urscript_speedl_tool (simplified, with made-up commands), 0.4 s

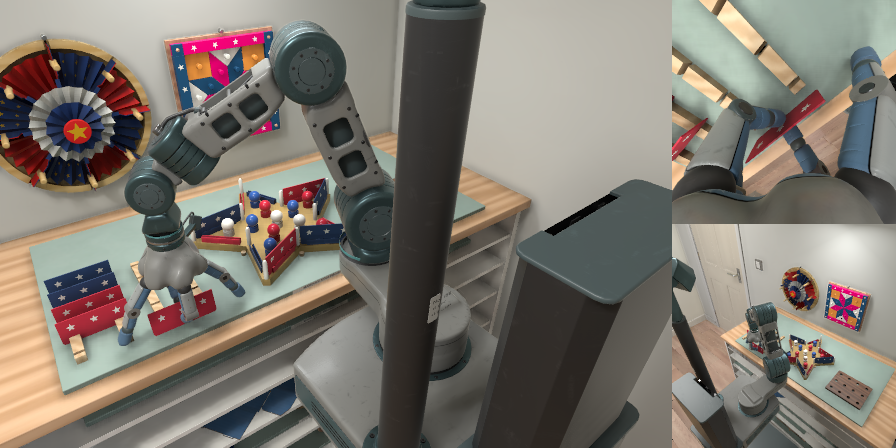R -275 593 618, 0 100 0, 56 0 -83, 0, tips 0 -10 153, 104 0 152, 0 7 152, -104 0 152. Base. Camera 630, -1 55 84, 100 1 0

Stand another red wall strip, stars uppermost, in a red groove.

speedl(in_tool([0.000, 0.003, -0.010, 0.00, 0.00, 0.00]), a=5)
rq_move(255)
set_thumb([0.000, -0.002, 0.003])
set_index([-0.008, 0.000, 0.004])
set_middle([0.000, 0.001, 0.002])
set_ring([0.009, 0.000, 0.004])
set_base([0.000, 0.000, 0.000])
